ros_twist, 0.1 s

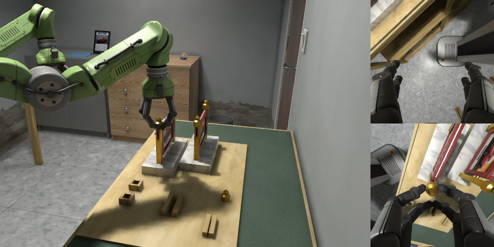R 505 -228 180, 2 -1 -100, 92 -38 2, 22, tips 19 -19 146, 18 19 148, -18 7 143, -18 -7 143. L 306 128 222, -1 -30 -95, -100 2 0, 126, tips 18 74 147, 18 -74 147, -18 -74 147, -18 74 147. Base. Camera 58 -990 549, 54 75 -38, 82 -58 1

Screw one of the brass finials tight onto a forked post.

right_twist: {linear: {x: 0.029, y: -0.006, z: 0.008}, angular: {x: -0.02, y: 0.06, z: 1.78}}
right_gripper: {position: 0.024}
right_thumb: {thumb_x: 0.000, thumb_y: -0.020, thumb_z: 0.000}
right_index: {index_x: 0.000, index_y: 0.016, index_z: -0.003}
right_middle: {middle_x: 0.000, middle_y: 0.000, middle_z: 0.000}
right_ring: {ring_x: 0.000, ring_y: -0.019, ring_z: 0.001}
left_twist: {linear: {x: 0.004, y: -0.001, z: -0.001}, angular: {x: 0.00, y: 0.00, z: 0.00}}
left_gripper: {position: 0.126}
left_thumb: {thumb_x: 0.000, thumb_y: 0.000, thumb_z: 0.000}
left_index: {index_x: 0.000, index_y: 0.000, index_z: 0.000}
left_middle: {middle_x: 0.000, middle_y: 0.000, middle_z: 0.000}
left_ring: {ring_x: 0.000, ring_y: 0.000, ring_z: 0.000}
cmd_vel: {linear: {x: 0.000, y: 0.000}, angular: {z: 0.00}}
